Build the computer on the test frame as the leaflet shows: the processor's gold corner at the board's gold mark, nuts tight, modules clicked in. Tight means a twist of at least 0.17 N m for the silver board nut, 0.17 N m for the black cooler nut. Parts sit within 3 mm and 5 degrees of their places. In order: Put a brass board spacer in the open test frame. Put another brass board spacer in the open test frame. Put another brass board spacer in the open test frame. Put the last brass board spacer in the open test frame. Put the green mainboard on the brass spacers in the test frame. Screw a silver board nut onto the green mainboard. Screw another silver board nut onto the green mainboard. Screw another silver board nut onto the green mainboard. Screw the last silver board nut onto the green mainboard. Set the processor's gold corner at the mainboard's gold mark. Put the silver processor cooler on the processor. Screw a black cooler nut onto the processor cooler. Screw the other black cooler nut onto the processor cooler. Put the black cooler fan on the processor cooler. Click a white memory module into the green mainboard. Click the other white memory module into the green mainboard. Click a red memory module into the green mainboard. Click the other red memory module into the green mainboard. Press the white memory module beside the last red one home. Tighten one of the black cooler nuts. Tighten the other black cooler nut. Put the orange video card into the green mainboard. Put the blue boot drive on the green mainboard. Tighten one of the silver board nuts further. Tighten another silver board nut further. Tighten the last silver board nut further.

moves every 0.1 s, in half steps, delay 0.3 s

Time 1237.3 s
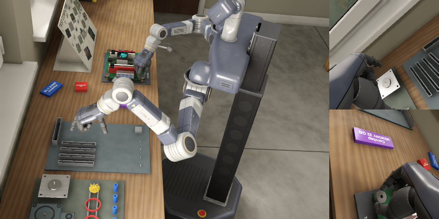C542 R510817664500600500437500422014t512526624i520566625m507544566r490541560l478541554e582775736 L465764506499600499600501500072t515513623i515394623m506457574r490460566l479461559e547764495

Rt509514498i495486496
Rt514516497i492483494m500500501
Rt516511498i493488495l500500501
Ri493488495m500500501
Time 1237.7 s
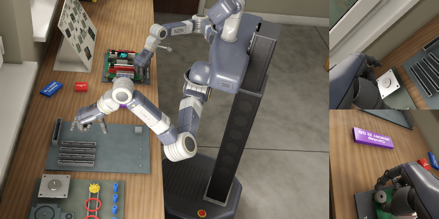C542 R510817664500600500437500422001t501534625i529557625m507544568r491540562l479541555e582775736 L465764506499600499600501500072t515513623i515394623m506457574r490460566l479461559e547764495

Rt514511497i492487494
Rt515513496i493487494r500500501
Rt516514495i494487493
Rt517515495i495486493m500500501
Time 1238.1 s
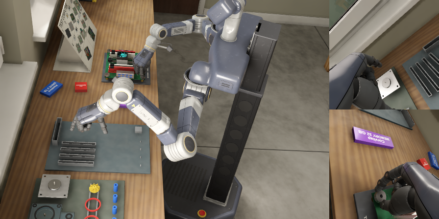C542 R510817664500600500437500422001t504534625i527556625m507544569r491540562l478541556e582775736 L464764507499600499600501500072t515513623i515394623m506457574r490460566l479461559e547764495

Rt517516494
Rt517517495i496485494
Rt517518495
Rt513498501i495503500
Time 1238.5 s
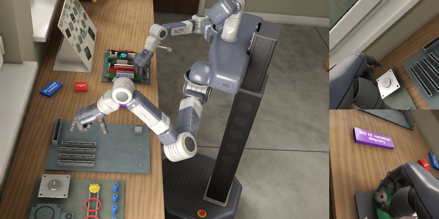C542 R510817663500600500437500422003t504533623i522559625m507544570r491540563l478541556e582775736 L464764506499600499600501500072t515513623i515394623m506457574r490460566l479461559e547764495

Rt510494501i498506500
Rt509493501i499506500
Rt502496500i503504500
Rt492500500i509500500
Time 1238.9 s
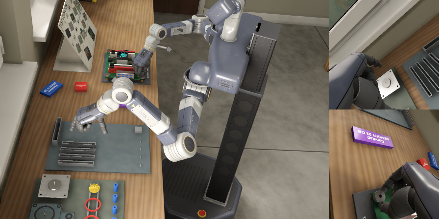C542 R509817664500600500437500422007t509531624i515561625m507544570r491540563l478541556e582775736 L464764507499600499600501500072t515513623i515394623m506457574r490460566l479461559e547764495

Rt486505500i514496500
Rt486508500i513493500
Rt494509500i506492500
Rt505513499i497488497
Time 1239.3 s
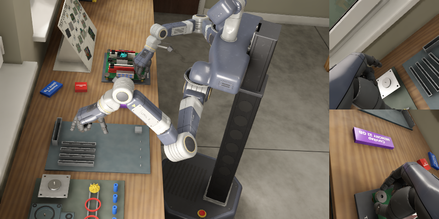C542 R510817664500600500437500422014t510526625i521566625m507544570r491540563l478541556e582775736 L465764506499600499600501500072t515513623i515394623m506457574r490460566l479461559e547764495

Rt513516497i492483494
Rt516511498i492487495
hold
Rt514511498
